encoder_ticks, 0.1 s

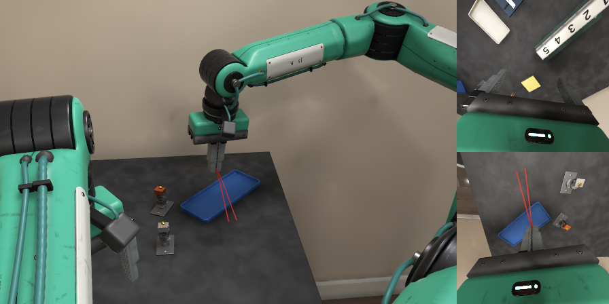R joints 103 2 -100 78 -81 80 -82, 606 117 132, 11 3 -99, 38 92 7, 1. L joints 5 88 19 118 100 -112 30, 399 500 216, 0 0 -100, 0 100 0, 110. Torso joints 527. Camera 45 606 603, 63 -59 -51, -69 -73 0
3222,2066,914,2934,1125,2964,1115,1,2105,3052,2268,3390,3190,771,2388,110,527

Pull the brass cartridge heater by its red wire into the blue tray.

3224,2076,908,2928,1136,2973,1210,0,2105,3052,2269,3390,3190,771,2388,110,527
